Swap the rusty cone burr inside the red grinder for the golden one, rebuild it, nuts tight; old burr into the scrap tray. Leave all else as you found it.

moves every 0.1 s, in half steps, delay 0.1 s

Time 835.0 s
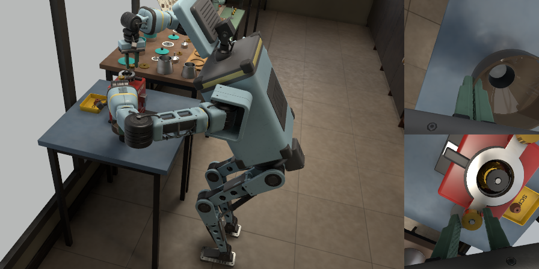C536 R436711654500600500426500433032e494671703 L436754580500600500504500600001e464696509

R500500500500380502500
R500502500502384500467
R500502500502452500500
R500500500500548500500e504490501
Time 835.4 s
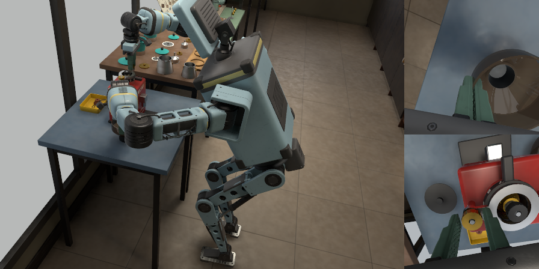C536 R436711654500600500498500400024e493674703 L436754580500600500504500600001e464696509

R500500500500604500500
R500500500500618500500
R500500500498618500500
R500500500498620499500e506484501
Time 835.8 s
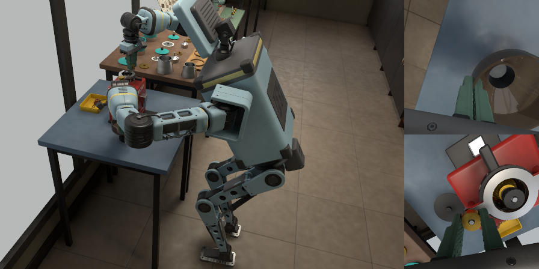C536 R436711654500600500431500427024e494671703 L436754580500600500504500600001e464696509

R500500500498620499500
R500500500500620500500
R500500500500618500500
R500500500500620500500e507480496
